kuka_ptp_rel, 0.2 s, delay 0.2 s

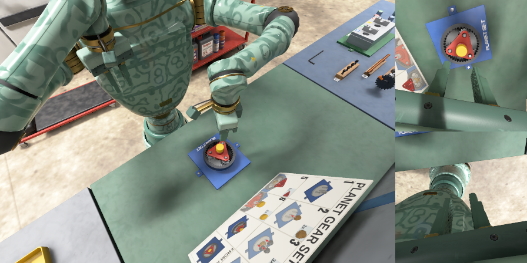R joints 106 32 -54 138 -108 141 50, 242 -136 324, 0 0 -100, 19 -98 0, 27. L joints 102 20 -88 96 133 -115 -1, 464 54 201, 0 1 -100, -91 41 0, 35. Torso joints 339. Base. Camera 703 -162 690, -48 27 -84, 54 84 -4

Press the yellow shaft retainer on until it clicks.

; hold
